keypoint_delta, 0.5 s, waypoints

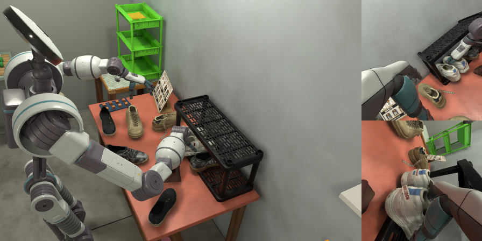R 155 1299 1482, 59 79 15, -25 0 97, 107, tips 21 -6 153, 30 122 155, 6 122 155. L -180 1093 1686, 17 98 4, -96 18 -22, 110, tips 21 7 153, 30 -123 155, 5 -123 155. Base. Camera 1399, 4 61 79, 100 -7 0

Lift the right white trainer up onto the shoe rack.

R509513502497500514504500486t500509500i500490500m500497500 L500500500t500499500i500500500m500500500
